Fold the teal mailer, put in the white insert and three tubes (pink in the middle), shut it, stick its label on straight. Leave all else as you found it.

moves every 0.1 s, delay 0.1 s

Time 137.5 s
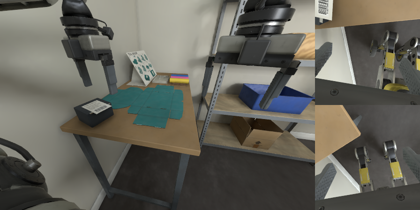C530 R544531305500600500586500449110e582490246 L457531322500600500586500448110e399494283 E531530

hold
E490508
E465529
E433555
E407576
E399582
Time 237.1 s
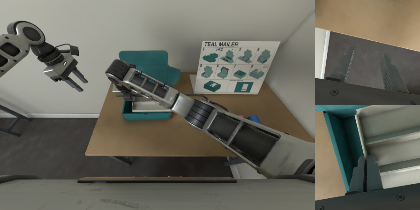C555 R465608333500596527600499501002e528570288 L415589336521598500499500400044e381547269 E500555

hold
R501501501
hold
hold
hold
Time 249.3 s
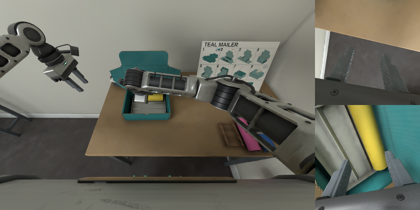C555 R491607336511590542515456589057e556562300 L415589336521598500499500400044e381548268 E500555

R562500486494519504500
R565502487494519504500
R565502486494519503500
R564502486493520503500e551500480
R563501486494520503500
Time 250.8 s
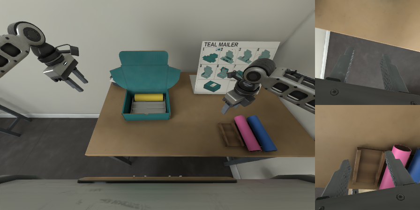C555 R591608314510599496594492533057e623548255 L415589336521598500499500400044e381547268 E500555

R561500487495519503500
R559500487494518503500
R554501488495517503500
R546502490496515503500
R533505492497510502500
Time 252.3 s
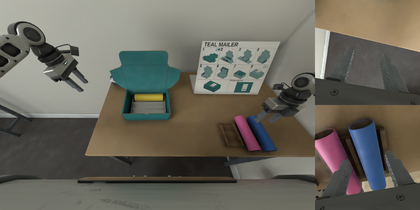C555 R627619304499598483600500498057e627542245 L415589336521598500499500400044e381547269 E500555

R500521497
R500520497
R500518497
R500511497
R500504499
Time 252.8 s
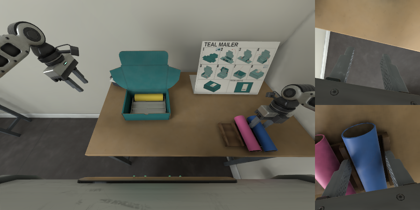C555 R627628302499598483600500498057e627545246 L415589336521598500499500400044e381548268 E500555

hold
R500500500500500500483
hold
hold
hold
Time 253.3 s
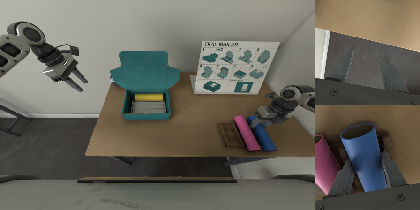C555 R627628302499599483600500498044e627545246 L415589336521598500499500400044e381548269 E500555

hold
R500499500500500500493
R500498500500500500504
R500490500
R499480500
R496467500
R493461500
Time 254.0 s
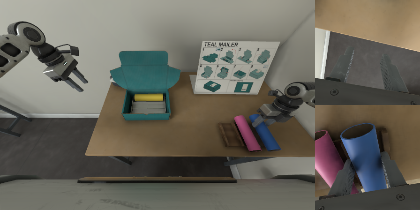C555 R626620302499599483600500498044e628541244 L415589336521598500499500400044e381548268 E500555

R495473500
hold
R500500500
hold
R495500500499498500500
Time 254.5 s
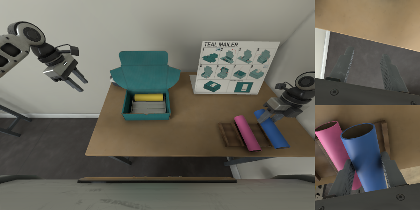C555 R625613302499599483600500498044e628538243 L415589336521598500499500400044e381548268 E500555

R473498503499490501500
R449497506499481502500e497509511
R438496507499477502500e494514519
R436496507498476503500
R436496507498476503500
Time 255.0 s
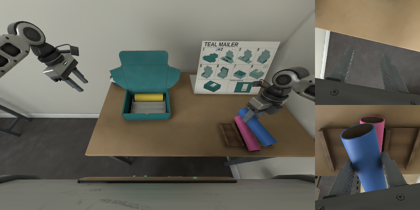C555 R600612305502598481595504530044e626544250 L415589336521598500499500400044e381547269 E500555

R436496507499476503500
R437496507499477503500
R437496507498477503500
R436496507498477503500
R436496507499476503500e468511542
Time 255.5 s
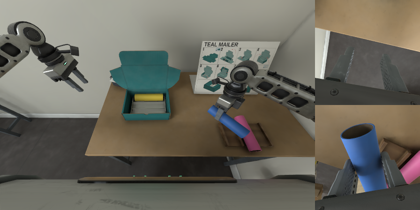C555 R566609309506598480573510567044e613558269 L415589336521598500499500400044e381547269 E500555

R436496507499476504500e467498545
R437496508499477504500e463492545
R437496507498477503500e456493543
R436496507498477503500e452490540
R436496507499476503500e448491535
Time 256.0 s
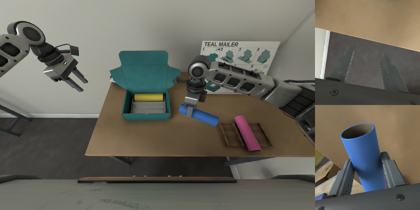C555 R531607313509598480536515592044e591555292 L415589336521598500499500400044e381547269 E500555

R437496508499477503500e445495528
R438497509499479503500
R439499511499482503500
R441502514500487502500
R444504518500492502500
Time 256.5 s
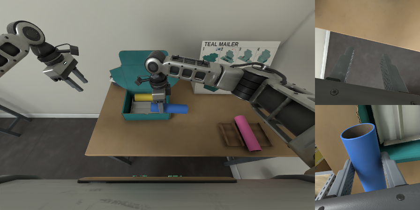C555 R498606318512598482501518598044e560553303 L415589336521598500499500400044e381547269 E500555

R447506520
R451509520
R469516514501500500500
R489522506
R500526501
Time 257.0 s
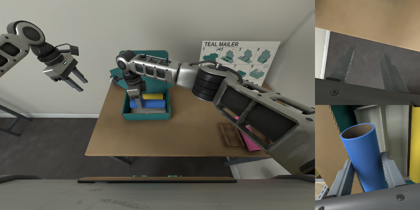C555 R479613326512598483497518598044e535552300 L415589336521598500499500400044e382547269 E500555

R501527500
R500523500
R500517500
R500514501
R501514500500500500510
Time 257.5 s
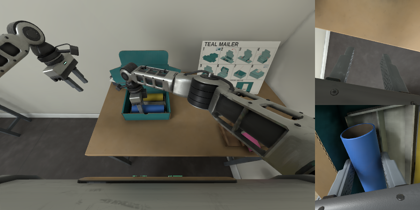C555 R479624326512598483498518598044e533557298 L415589336521598500499500400044e381547269 E500555

R500509500500500500507
R500503500
hold
hold
hold
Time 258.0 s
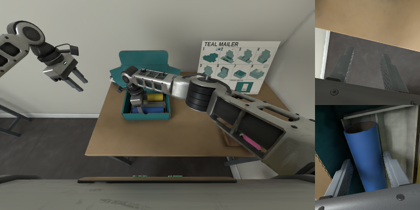C555 R479626326512598483498518598051e532558297 L415589336521598500499500400044e381547269 E500555

hold
hold
R498484503e501489504
R498467505
R506459501501502500500
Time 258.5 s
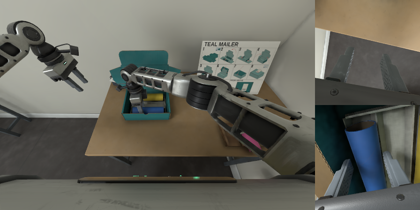C555 R478620327512598483498517598051e533554299 L415589336521598500499500400044e381547269 E500555

R518463495500505499506
R532472493500510499500
R543483492500515498500
R553493491501518498500e559504502
R558498490501520498500e561504497
